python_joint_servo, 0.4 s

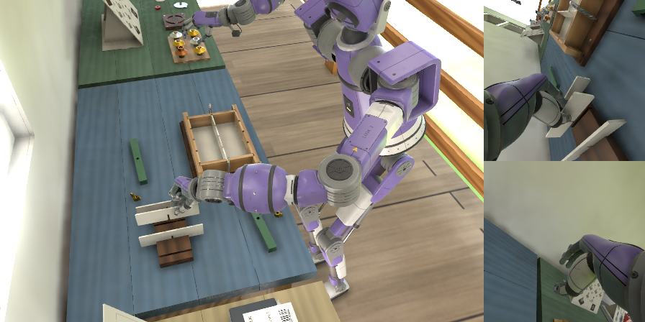R joints 82 118 -74 132 12 -45 83, 395 -529 224, 39 -41 -82, 81 -28 52, 40, tips 15 19 124, 24 74 126, 6 74 126, -10 40 66. L joints 96 37 -84 70 110 -41 -91, 646 108 54, 54 -6 -84, 11 99 0, 0, tips 14 -37 124, 24 -51 126, 6 -53 125, -10 -40 60. Torso joints 456. Base. Camera 750 873 946, -26 -68 -69, -93 37 0
right.servo_j([1.425, 2.061, -1.294, 2.312, 0.214, -0.783, 1.454])
right.gripper.move(0.040)
right.move_thumb(0.015, 0.019, 0.124)
right.move_index(0.024, 0.074, 0.126)
right.move_middle(0.006, 0.074, 0.126)
right.move_ring(-0.010, 0.040, 0.066)
left.servo_j([1.670, 0.641, -1.468, 1.225, 1.913, -0.707, -1.583])
left.gripper.move(0.000)
left.move_thumb(0.014, -0.037, 0.124)
left.move_index(0.024, -0.051, 0.126)
left.move_middle(0.006, -0.053, 0.125)
left.move_ring(-0.010, -0.040, 0.060)
torso.move(0.456)
base.move(0.000, 0.000, 0.000)

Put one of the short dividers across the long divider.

right.servo_j([1.425, 2.061, -1.295, 2.311, 0.213, -0.782, 1.454])
right.move_index(0.024, 0.073, 0.126)
right.move_middle(0.006, 0.074, 0.125)
left.servo_j([1.760, 0.687, -1.487, 1.381, 1.833, -0.723, -1.389])
left.move_thumb(0.016, -0.049, 0.121)
left.move_index(0.022, -0.044, 0.124)
left.move_middle(0.006, -0.047, 0.122)
left.move_ring(-0.010, -0.041, 0.060)
